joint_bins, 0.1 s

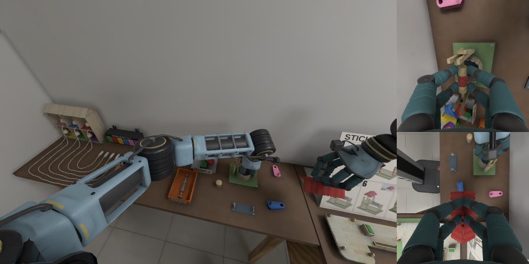R joints 61 58 -47 96 96 -99 30, 482 -258 207, -3 36 -93, 100 9 0, 0, tips 19 -6 130, 19 7 130, -19 8 131, -19 -9 131. L joints 74 -1 -85 64 -126 81 -110, 564 -57 81, 34 2 -94, -94 -6 -34, 12, tips 19 13 131, 19 -15 132, -19 -14 131, -19 14 131. Torso joints 695. Base. Camera 135 23 604, 72 23 -65, 30 -95 0

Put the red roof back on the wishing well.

128 128 128 128 128 128 128 0 128 128 128 128 128 128 128 128 128 128 128 128 128 128 128 128 128 128 128 46 128 131 128 128 125 128 128 125 128 128 131 128 128 128 128 128
